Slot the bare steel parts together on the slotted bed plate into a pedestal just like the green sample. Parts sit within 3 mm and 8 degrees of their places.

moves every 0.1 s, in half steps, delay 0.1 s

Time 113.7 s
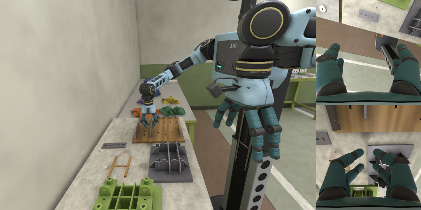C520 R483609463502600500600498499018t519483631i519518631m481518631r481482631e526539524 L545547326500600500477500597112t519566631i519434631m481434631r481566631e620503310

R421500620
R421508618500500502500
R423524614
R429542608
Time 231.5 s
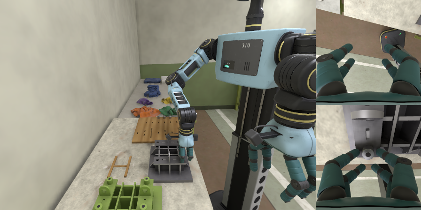C520 R529624405501600502501498600034t518474631i519524631m481517629r481483629e525549478 L562567316500600500480500598063t519539631i519460631m481460631r481540631e639507318

Rm500505501r500495501
hold
hold
R500494502
R500480504
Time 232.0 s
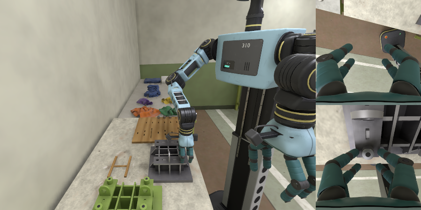C520 R529624405501600502501498600036t518474631i519526631m481525631r481475631e525549478 L562567316500600500480500598063t519539631i519460631m481460631r481540631e639507318

R500460508
R499436524
R497422546
R494426582
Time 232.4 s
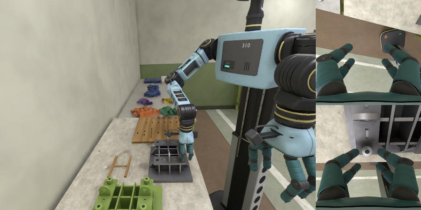C520 R529619405501600501501499600036t518474631i519526631m481525631r481475631e523547480 L562567315500600500480500598063t519539631i519460631m481460631r481540631e639507318

R491442614
R492464638
R492482648
R492496652
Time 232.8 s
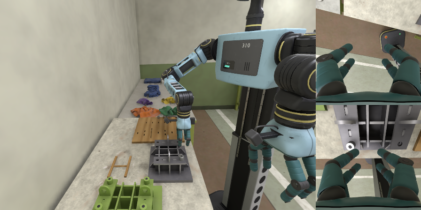C520 R528609420500600501501499600036t518474631i519526631m481525631r481475631e519543495 L562567316500600500480500598063t519539631i519460631m481460631r481540631e639507318

R492504654
R494510654
R494512656
R494512656
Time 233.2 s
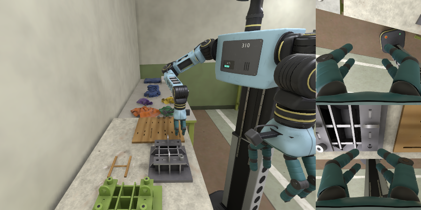C520 R527609444500600501501499600036t518474631i519526631m481525631r481475631e521537518 L562567316500600500480500598063t519539631i519460631m481460631r481540631e639507318

R496512654
R498512654
R498510652500500500500
R498510654
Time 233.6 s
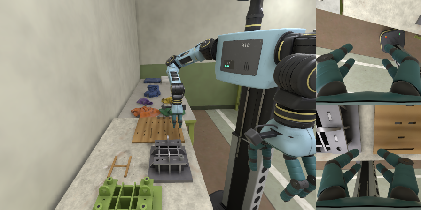C520 R526611468501600501501499600036t518474631i519526631m481525631r481475631e530527538 L562567316500600500480500598063t519539631i519460631m481460631r481540631e639507318

R498510652
R498510652
R500510652
R500510652
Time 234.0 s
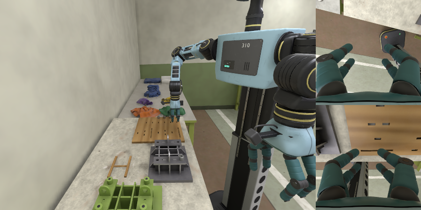C520 R525612492501600500501500600036t518474631i519526631m481525631r481475631e541512551 L562567316500600500480500598063t519539631i519460631m481460631r481540631e638507318

R500510652
R502510652
R502512654
R502512652e534458507
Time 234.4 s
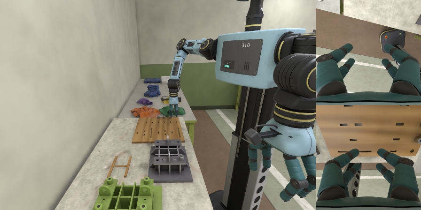C520 R526614516501600500501500600036t518474631i519526631m481525631r481475631e550499556 L562567316500600500480500598063t519539631i519460631m481460631r481540631e638507318

R504516652500500502500
R504526650
R506538646
R506560630
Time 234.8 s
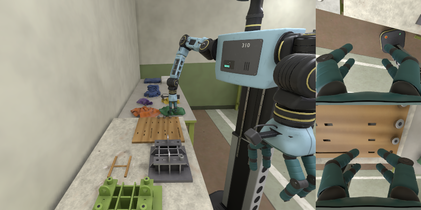C520 R526617539501600500501500600036t518474631i519526631m481525631r481475631e555493557 L562567316500600500480500598063t519539631i519460631m481460631r481540631e638507318

R503580608
R502592574
R501592542
R503578520
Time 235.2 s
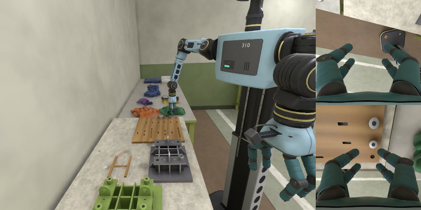C520 R527629558501600499501501600036t518474631i519526631m481525631r481475631e550501556 L562567316500600500480500598063t519539631i519460631m481460631r481540631e638507318

R502560508
R504536502
hold
hold
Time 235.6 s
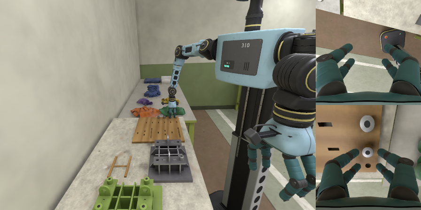C520 R527639560500600500501500600036t518474631i519526631m481525631r481475631e546510554 L562567316500600500480500598063t519539631i519460631m481460631r481540631e638507318

R502502500
hold
hold
hold
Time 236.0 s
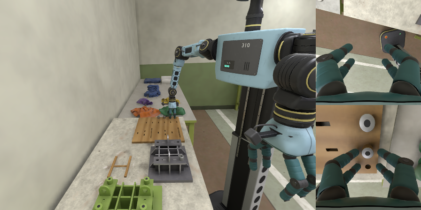C520 R527640560500600500501500600036t518474631i519526631m481525631r481475631e546511554 L562567316500600500480500598063t519539631i519460631m481460631r481540631e638507318

hold
hold
R504500498
hold
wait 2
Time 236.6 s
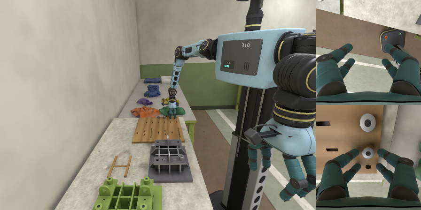C520 R527640560500600500501500600036t518474631i519526631m481525631r481475631e546511554 L562567316500600500480500598063t519539631i519460631m481460631r481540631e638507318

hold
Rt500511500i500489500m500490500r500510500
Rt500506498i500492498m500493498r500507498
Rt500504500i500496500m500497500r500503500
Rt500505500i500495500m500496500r500504500
Rt500503501i500501501m500498501
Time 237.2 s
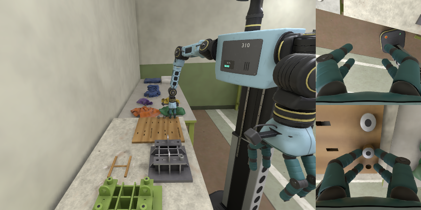C520 R527640560500600500501500600023t518480630i519519630m481519630r481481630e546511554 L562567316500600500480500598063t519539631i519460631m481460631r481540631e638507318

Rt500504500m500497501
Rt500504498i500494498m500497499r500503499
Rt500511495i500481493m500485494r500514494
R500488500t500517492i500471486m500476488r500524488
